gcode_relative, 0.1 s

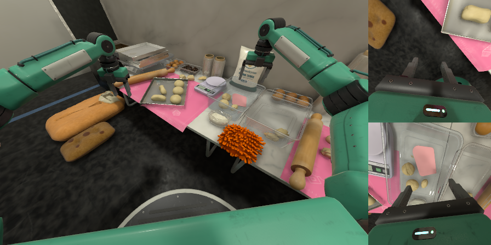R 697 -431 168, -1 0 -100, -45 -89 1, 97. L 687 228 136, 0 -1 -100, -21 -98 1, 60. Camera 134 -10 473, 69 -8 -72, -12 -99 0

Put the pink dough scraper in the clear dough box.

M2
